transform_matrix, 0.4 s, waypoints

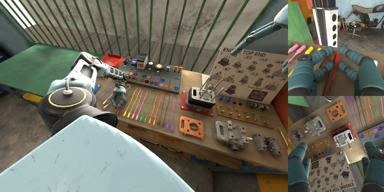R 548 -25 1228, 0 0 -100, 0 100 0, 112, tips 19 -66 131, 19 66 131, -19 66 131, -19 -66 131. L 229 398 848, -75 -61 -25, -63 78 -1, 10, tips 19 13 131, 19 -13 131, -19 -13 131, -19 13 131. Base. Head 43 54. Camera 108 52 1400, 43 40 -81, 68 -74 0
right matrix: -1.000 0.000 -0.001 0.548 0.000 1.000 -0.002 -0.025 0.001 -0.002 -1.000 1.228; gripper: 0.112; thumb: 0.019 -0.066 0.131; index: 0.019 0.066 0.131; middle: -0.019 0.066 0.131; ring: -0.019 -0.066 0.131
left matrix: -0.202 -0.626 -0.753 0.229 -0.155 0.780 -0.606 0.398 0.967 -0.006 -0.254 0.848; gripper: 0.010; thumb: 0.019 0.013 0.131; index: 0.019 -0.013 0.131; middle: -0.019 -0.013 0.131; ring: -0.019 0.013 0.131
base: 0.000 0.000 0.000
head: 0.744 0.938

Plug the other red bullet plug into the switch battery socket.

right matrix: -1.000 0.000 -0.002 0.548 0.000 1.000 -0.003 -0.025 0.002 -0.003 -1.000 1.228
left matrix: -0.301 -0.598 -0.743 0.230 -0.220 0.802 -0.556 0.400 0.928 -0.004 -0.372 0.872; middle: -0.019 -0.015 0.132
